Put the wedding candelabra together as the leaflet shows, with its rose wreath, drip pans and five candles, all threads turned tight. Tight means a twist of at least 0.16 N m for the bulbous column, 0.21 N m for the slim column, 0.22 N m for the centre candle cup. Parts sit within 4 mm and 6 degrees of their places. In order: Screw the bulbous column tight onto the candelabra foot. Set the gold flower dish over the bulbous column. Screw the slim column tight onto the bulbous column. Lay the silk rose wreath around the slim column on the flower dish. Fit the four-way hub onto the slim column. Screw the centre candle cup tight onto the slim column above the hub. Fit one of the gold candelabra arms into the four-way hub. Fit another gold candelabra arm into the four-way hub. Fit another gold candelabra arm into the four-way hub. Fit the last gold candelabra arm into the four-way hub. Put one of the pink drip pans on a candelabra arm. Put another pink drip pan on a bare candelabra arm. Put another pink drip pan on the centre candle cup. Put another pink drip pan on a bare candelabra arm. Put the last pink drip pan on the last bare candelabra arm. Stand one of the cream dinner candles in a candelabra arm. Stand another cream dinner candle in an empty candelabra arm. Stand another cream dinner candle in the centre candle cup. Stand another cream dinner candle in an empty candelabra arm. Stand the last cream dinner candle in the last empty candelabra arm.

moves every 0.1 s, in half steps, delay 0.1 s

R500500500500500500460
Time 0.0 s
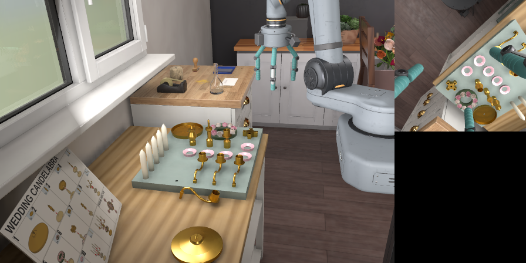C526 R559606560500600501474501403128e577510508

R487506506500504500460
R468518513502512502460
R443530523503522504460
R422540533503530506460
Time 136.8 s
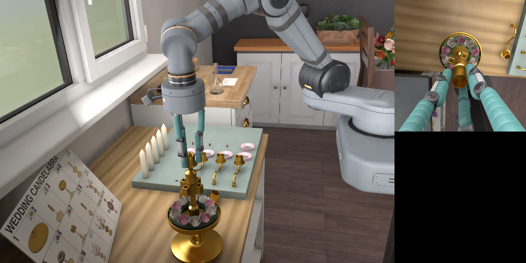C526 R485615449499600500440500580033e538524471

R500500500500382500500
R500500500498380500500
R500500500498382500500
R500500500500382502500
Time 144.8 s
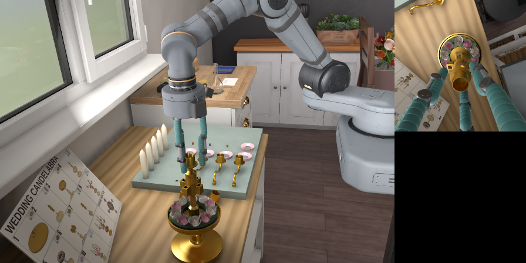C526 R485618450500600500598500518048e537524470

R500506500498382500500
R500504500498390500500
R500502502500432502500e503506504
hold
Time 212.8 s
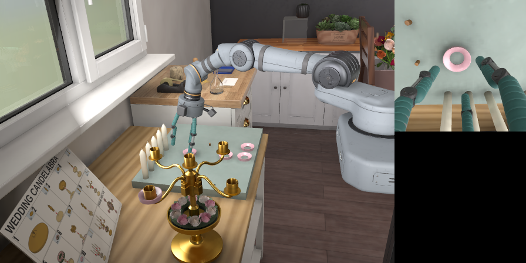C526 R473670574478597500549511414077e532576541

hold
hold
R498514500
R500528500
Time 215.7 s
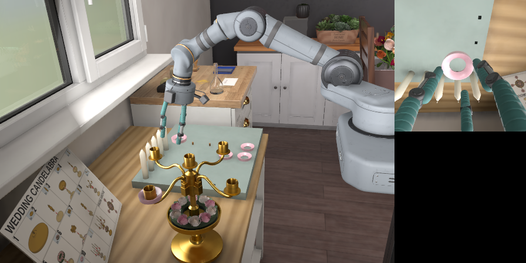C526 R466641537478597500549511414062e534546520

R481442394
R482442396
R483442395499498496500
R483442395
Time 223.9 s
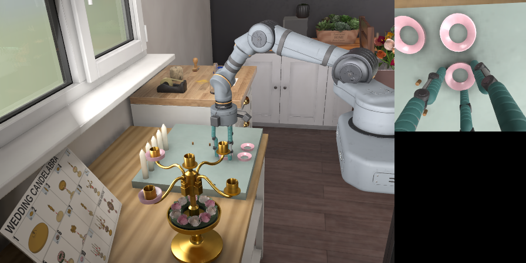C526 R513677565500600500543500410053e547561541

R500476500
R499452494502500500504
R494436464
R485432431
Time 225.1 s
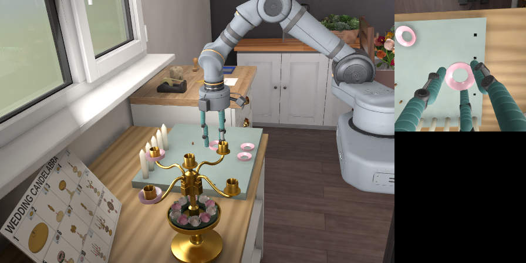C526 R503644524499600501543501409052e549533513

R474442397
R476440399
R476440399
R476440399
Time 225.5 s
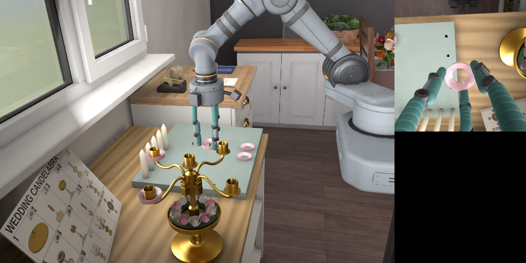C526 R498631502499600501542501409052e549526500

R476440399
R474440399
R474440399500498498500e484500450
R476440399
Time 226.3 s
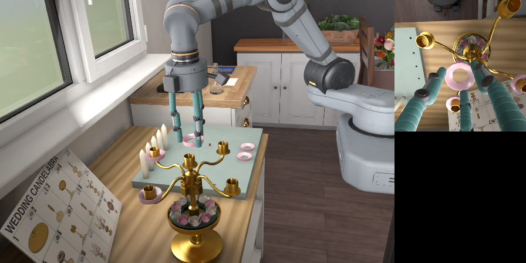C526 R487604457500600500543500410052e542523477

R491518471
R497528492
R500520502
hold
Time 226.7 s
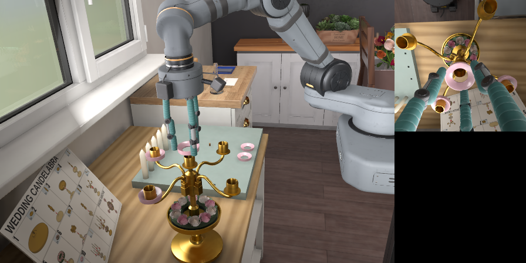C526 R485606449501600501543500410052e538525471

hold
hold
R500502500
R500506500
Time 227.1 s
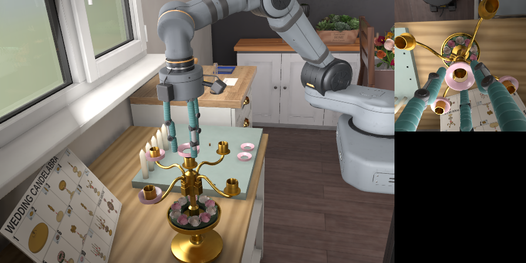C526 R485607449500600500543500410052e539525472

R500508500498500502500
R500510500
R500510500
R500510500
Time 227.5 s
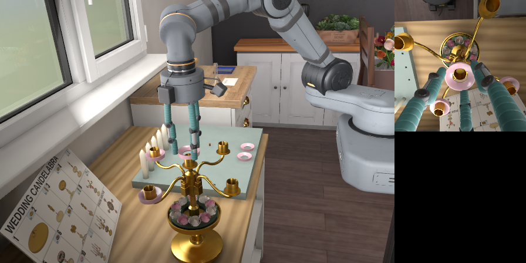C526 R485609449499600500543500410052e539525472

R500512500
R500510500
R500510500
R500510500
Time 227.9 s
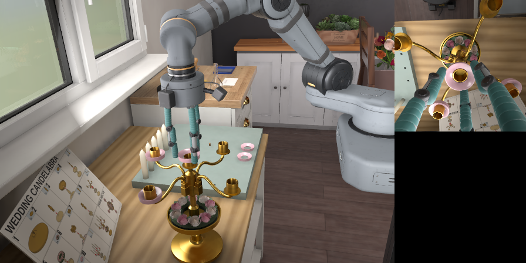C526 R485611449499600500543500410052e539526472

R500510500
R500510500
R500510500
R500510500
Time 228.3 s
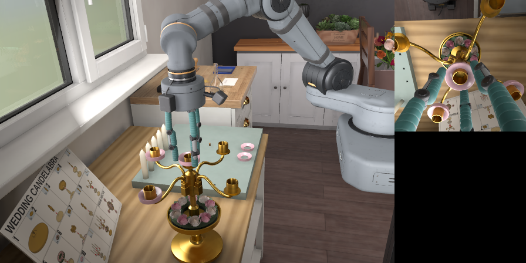C526 R485613449499600500543500410052e538526472

R500510500
R500510500
R500510500
hold
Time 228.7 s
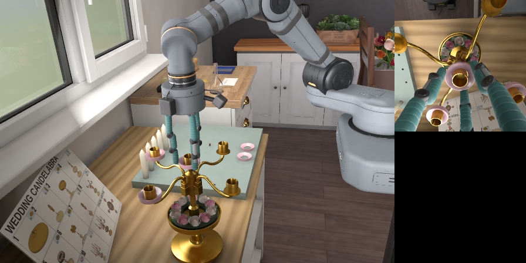C526 R485616449499600500543500410052e538527472

R500500500
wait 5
R500500500500500500514
hold
hold
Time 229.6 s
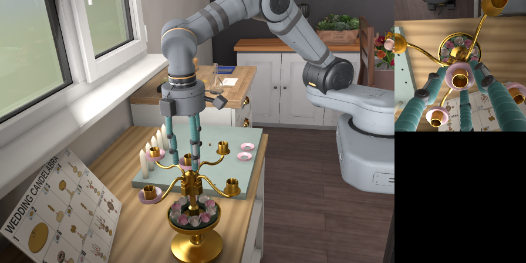C526 R485616449499600500543500410053e538527472

hold
hold
R500486500
R500464500
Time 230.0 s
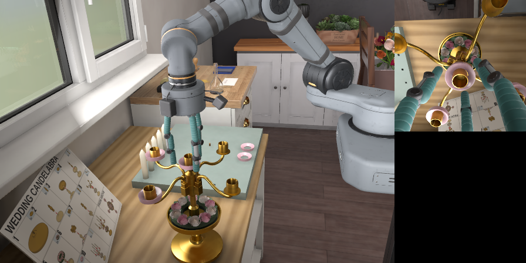C526 R485616449499600500543500410067e538527472

R502446512
R505440530500502500500
R509470557
R512520589500504498500
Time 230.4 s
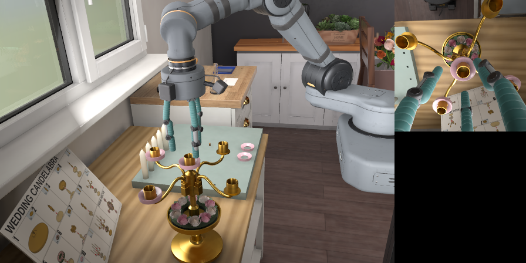C526 R486606452499600499543500410067e541523474

R515552605500506498500
R515560609
R519560606500504500500
R519558606500506500500
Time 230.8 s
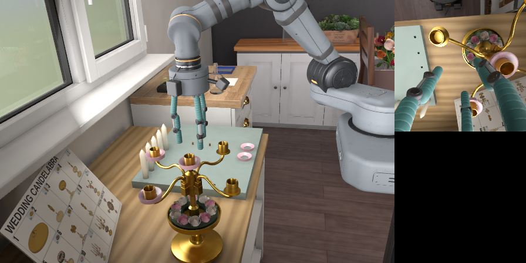C526 R489614473500600499540499408067e544523486

R523558606502506500500
R527558607502504500500
R530558603500504500500e511522557
R536560602500506500500e515524558
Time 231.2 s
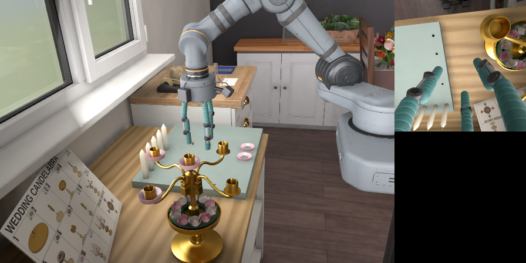C526 R494627497500600500537500407067e546526498

R542560599e517522556
R546558598500504500500
R549558593500506500500
R555558593502506502500
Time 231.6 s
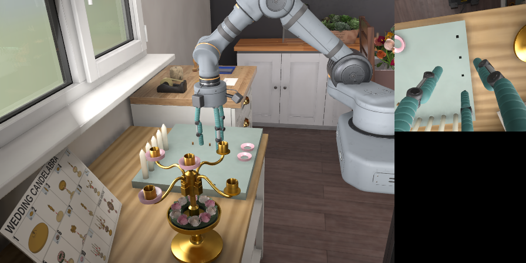C526 R503640519500600499534499406067e549531511

R559558590502504502500
R563558589500504500500
R564558587500506500500
R564558587
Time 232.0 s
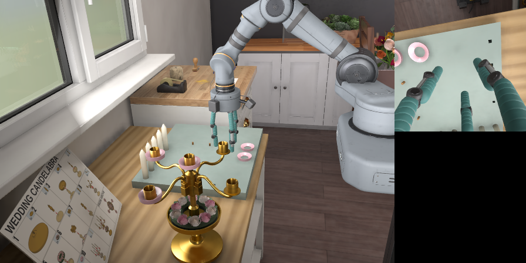C526 R515653539500600499530499405067e553537524

R559554580502504500500
R552550573502504500500
R538546551e520536537
R518540525502502500500
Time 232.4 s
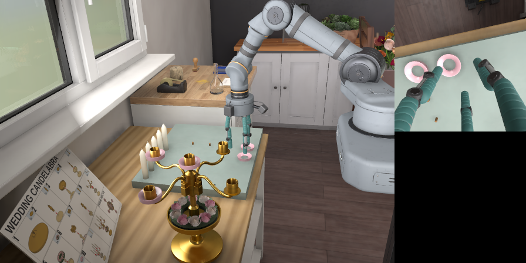C526 R529666556500600499527499404067e558545537

R505526507
hold
R500500500
hold
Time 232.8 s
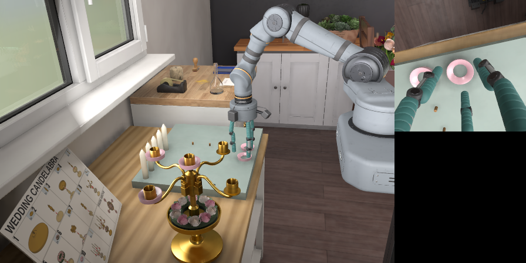C526 R531671560501600500526500404067e559550540

hold
hold
R498514500
R498528500498500502500
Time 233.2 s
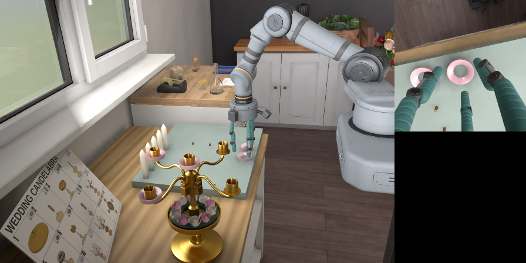C526 R531671560501600500526500404067e559549540

R498530500
R500522500
R500512500
hold
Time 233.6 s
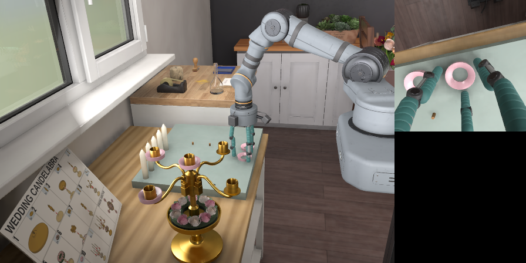C526 R531677560500600499526499404067e557554541

hold
R500500500500500500479
hold
hold
hold
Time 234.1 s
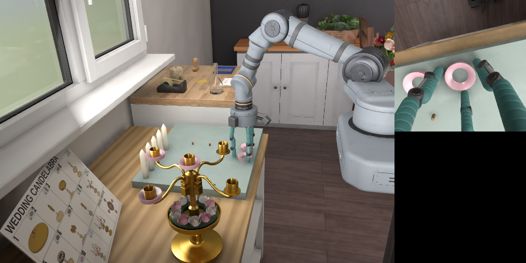C526 R531677560499600499526500404061e557554541

hold
hold
R502496498
R502480488
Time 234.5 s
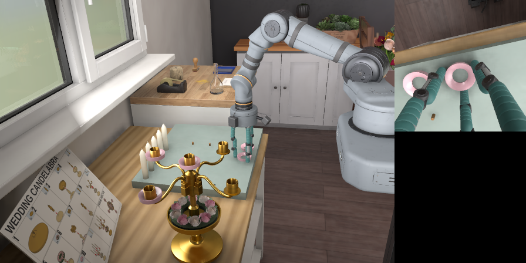C526 R531677560499600499526500404054e557554541

R502462473502500500500
R503452443
R507450414
R508450399
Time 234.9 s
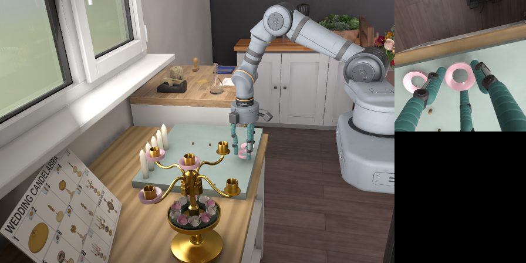C526 R531670553499600501526501404054e559547536

R510448395
R509448393e517448428
R507448392e523454428
R505446392498500498500
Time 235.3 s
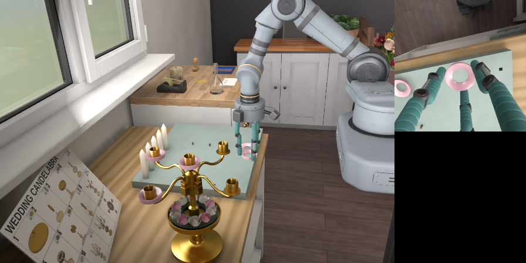C526 R533659531499600501526502404054e561534520

R503446392500500500500
R499448393
R495448391
R491446392
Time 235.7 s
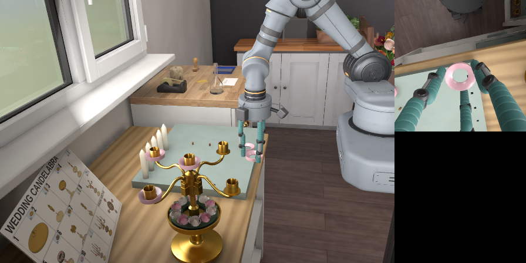C526 R534647507498600502526503404054e567524504

R485446395
R479446394
R477448392500500500500
R471448395
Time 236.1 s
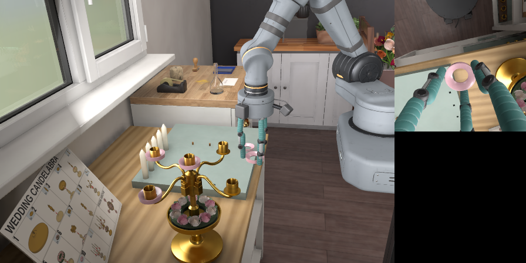C526 R531635484498600502526502404054e570518493

R467446396
R463446396e482504460
R461448397
R461448397
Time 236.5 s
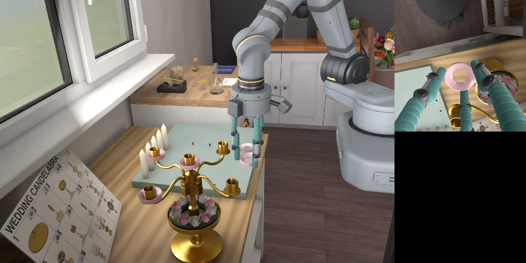C526 R524623461498600502526503404054e568516484

R459448397500500502500
R458448399
R460452401
R469474420
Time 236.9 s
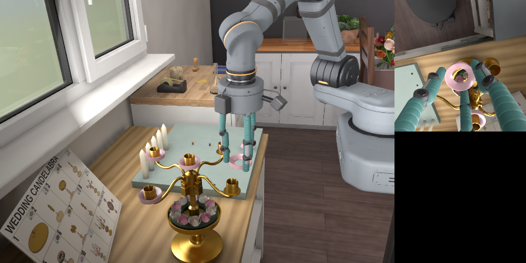C526 R516612439498600502526503403054e560518473

R477500443
R485520470
R494528491
R500520500
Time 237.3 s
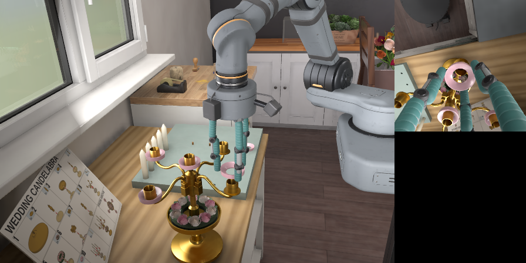C526 R511610426498600503526503403054e553521463

hold
hold
hold
R500504500500498502500
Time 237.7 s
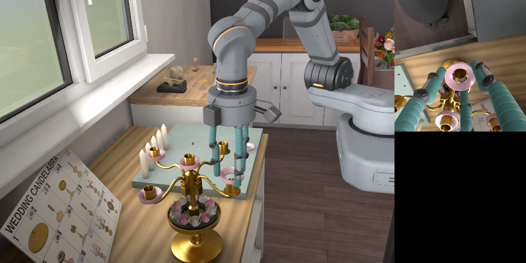C526 R511613426497600502526503403054e553521463

R500508500
R500510500498500502500
R500510500
R500510502
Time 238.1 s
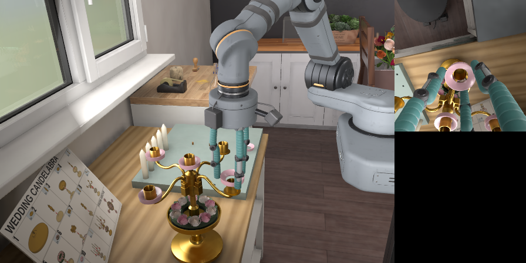C526 R511615426496600502526503404054e554521463

R500510500
R500510500
R500510500
R500510500
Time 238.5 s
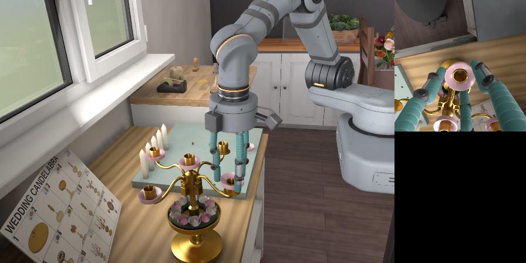C526 R511617426496600501527502404054e553522463

R500510500
R500510500
R500510500
R500510502
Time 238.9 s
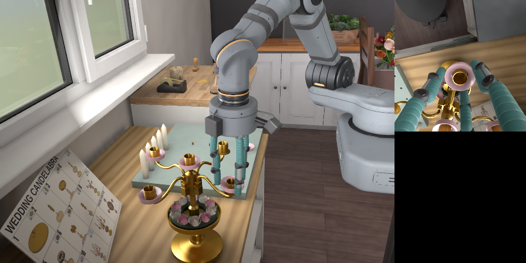C526 R511619426496600501527502404054e553523463

R500510502
R498510500
R498510500
hold
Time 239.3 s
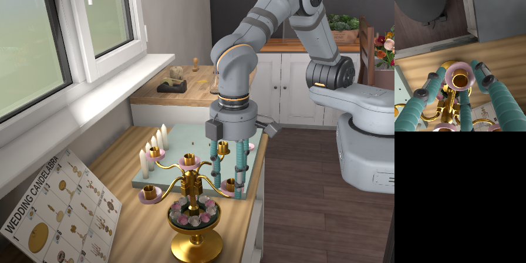C526 R510621426496600501527502404054e552524462

hold
hold
R500500500500500500512
hold
